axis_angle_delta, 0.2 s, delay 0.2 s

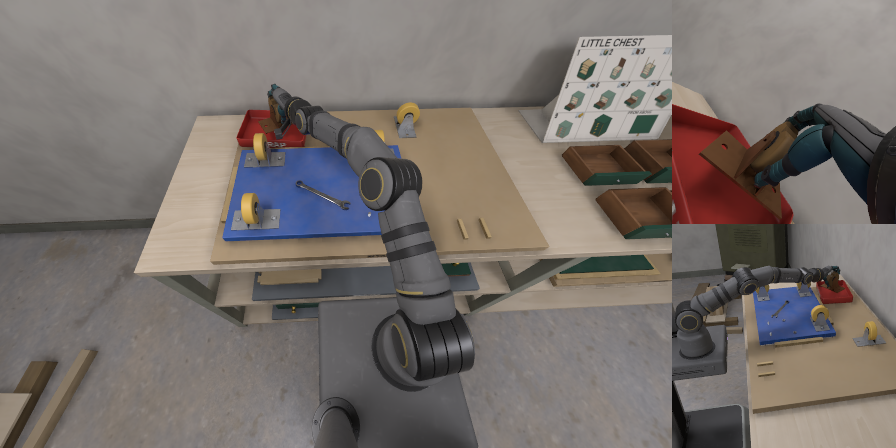R 740 298 127, 57 32 -76, 66 37 65, 69, tips 13 -2 105, 18 79 106, 3 80 106. Base. Camera 10 156 591, 53 -3 -84, -5 -100 0

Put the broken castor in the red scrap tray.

position: 0.7 0.4 -4.7; rotation: 0.47 -0.64 0.62 1.5; gripper: 5.4; thumb: 0.1 3.1 0.0; index: -0.1 -2.2 0.0; middle: 0.0 -1.1 0.0
base: 0.0 0.0 0.0
